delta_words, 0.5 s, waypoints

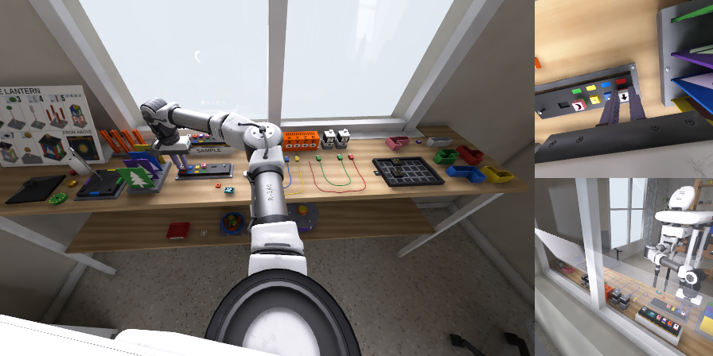R -335 485 509, -1 100 0, -100 -1 -5, 16. Base. Camera 526, 0 74 67, 100 0 0

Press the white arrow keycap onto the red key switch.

R tipaway 0 open 15 B500500500
